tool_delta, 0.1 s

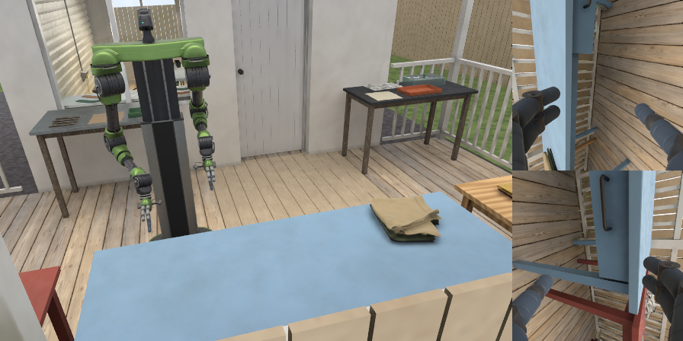R -594 1077 1554, 21 46 -86, 11 -89 -45, 102, tips 0 -60 146, 12 59 147, -12 59 147. L -281 974 1771, 19 59 -78, -14 81 57, 85, tips 0 52 145, 12 -50 146, -12 -50 147. Base. Camera 1857, -2 45 89, 100 4 0

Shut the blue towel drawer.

R480503480504500500508t500496500i500503500m500504500 L500500500500500500501t500501500i500500500m500500500
